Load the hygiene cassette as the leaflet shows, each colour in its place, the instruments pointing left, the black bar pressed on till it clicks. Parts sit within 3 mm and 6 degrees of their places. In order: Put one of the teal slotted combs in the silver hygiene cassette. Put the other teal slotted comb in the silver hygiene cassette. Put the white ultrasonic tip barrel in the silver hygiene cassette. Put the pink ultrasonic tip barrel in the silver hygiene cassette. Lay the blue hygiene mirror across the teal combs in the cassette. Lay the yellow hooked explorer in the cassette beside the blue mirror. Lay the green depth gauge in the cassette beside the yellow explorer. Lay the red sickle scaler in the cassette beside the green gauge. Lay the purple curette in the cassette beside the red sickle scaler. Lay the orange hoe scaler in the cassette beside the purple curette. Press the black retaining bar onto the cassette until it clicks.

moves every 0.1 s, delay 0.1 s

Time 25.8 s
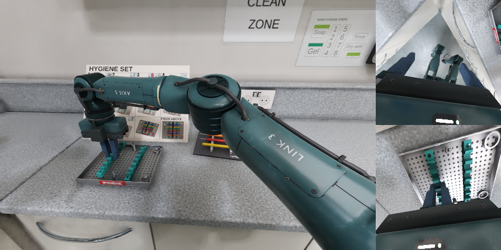C528 R443579343499600499600501492013e512525313 L420547272500600500581499558110e375509213 E481528

R500507500
hold
hold
R500501500500500500511
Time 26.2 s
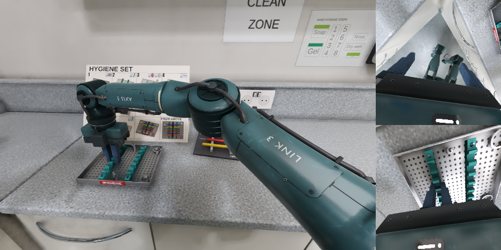C528 R443582343499600499600501492013e512526313 L420547272500600500581499558110e375509213 E481528

hold
hold
hold
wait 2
R500493500
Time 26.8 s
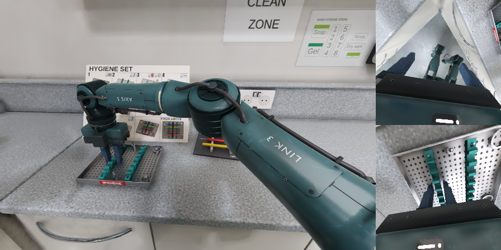C528 R443582343499600499600501492024e512526314 L420547272500600500581499558110e375509213 E481528

R501486500
R505477500
R513472501500501500500
R526473503501501500500
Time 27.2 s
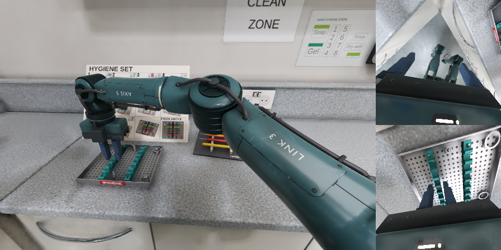C528 R446573343499600500600501492024e515521313 L420547272500600500581499558110e375509213 E481528

R539477504502501500516e543474511
R553482505503502500500e557474512
R562487505503502500500e565478510
R567491505503502499500
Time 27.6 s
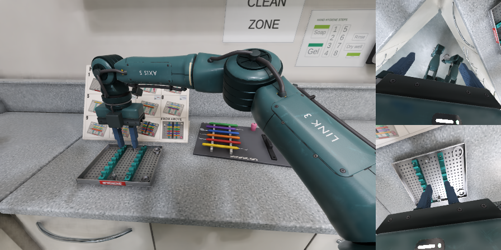C528 R466565345499600504599502490040e538511318 L420548272500600500581499558110e375509213 E481528

R569493505503502499500
R568495504503502499500
R568496505503502499500e563497491
R568497505503502499500e560500487
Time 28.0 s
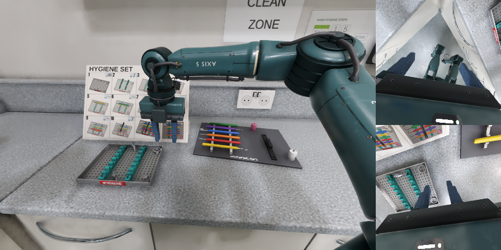C528 R492563346499600509599502487040e566508316 L420548272501600500581499558110e375509213 E481528

R568498505503502499500e559506484
R569500505503502499500e558511481
R569501506503502498500
R568501506503502498500
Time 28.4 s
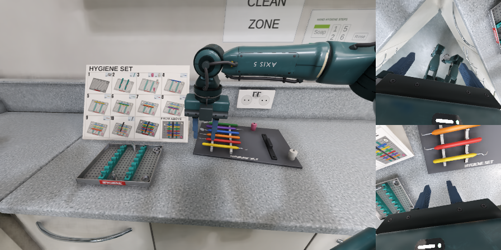C528 R524562348500599515599502484040e591512308 L420547272501600500581499558110e375509213 E481528

R568502505503502499500
R569504505503502499500
R569506506504502498500e541529469
R568507506504502498500
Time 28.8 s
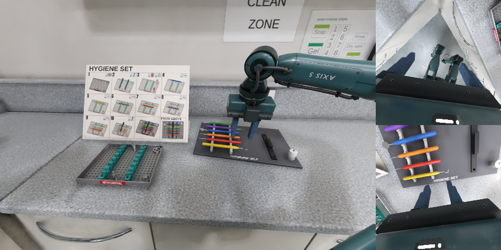C528 R553564349502598520598502482040e611525295 L420547272500600500581499558110e375509213 E481528

R567508505503502498500
R563509504503503498500
R556509504
R541507504502501499500
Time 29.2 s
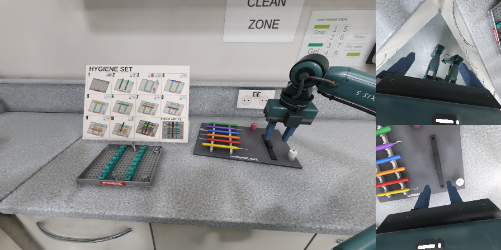C528 R579568351503597525598502479040e622539283 L420547272500600500581499558110e375509213 E481528

R527506503501501499500
R512503501
hold
hold
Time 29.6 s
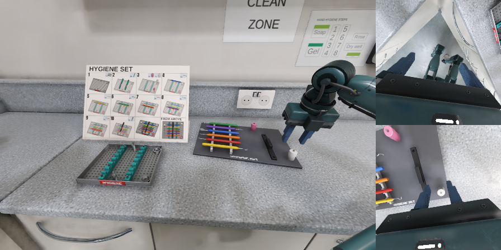C528 R586569351504597526598502478040e624543280 L420547272500600500581499558110e375509213 E481528

R499503494
R498508488
R497515486
R497520489
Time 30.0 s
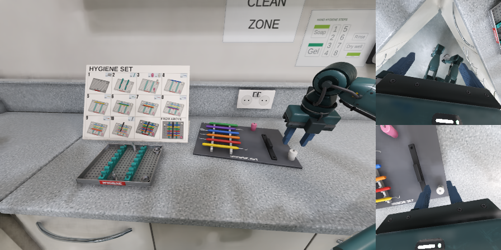C528 R585572347505597526598501478040e625546277 L420547272500600500581499558110e375509213 E481528

R499520493
R500515497
R500508500
hold
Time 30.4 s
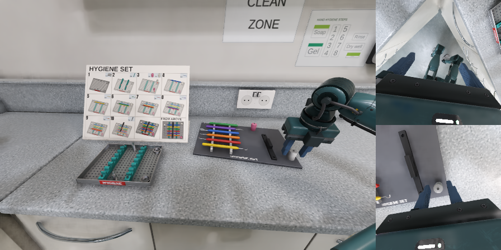C528 R585579346505597526598501478040e625549275 L420547272500600500581500558110e375509213 E481528

hold
hold
R500500500500500500460
hold
hold
